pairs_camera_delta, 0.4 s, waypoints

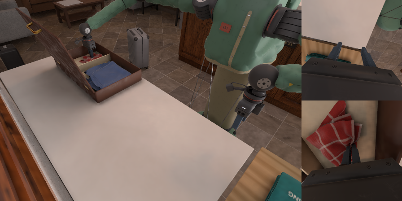R -472 -357 1453, 1 76 65, -72 -44 53, 5. L 354 85 728, -7 77 63, 72 -40 56, 59. Base. Camera 736, 1 -74 -67

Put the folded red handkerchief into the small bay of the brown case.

R: position x=+2 y=+3 z=+0 rotation rx=-0.1 ry=-0.3 rz=+0.4 grip=+2 | L: position x=+0 y=+0 z=+0 rotation rx=+0.5 ry=+0.2 rz=-0.2 | base forward=+0 left=+0 turn_left=+0.0
